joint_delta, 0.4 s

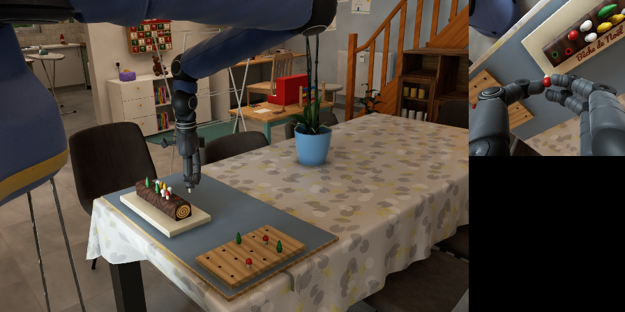R joints 84 35 -110 110 -70 -13 141, 654 -152 156, 0 0 -100, 93 37 0, 4, tips 0 -15 158, 15 15 160, -15 8 159. Torso joints 894. Camera -398 -737 670, 87 36 -34, 37 -93 -4

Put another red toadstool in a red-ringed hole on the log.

R479430505430507505517496t500503499i500496498m500500500
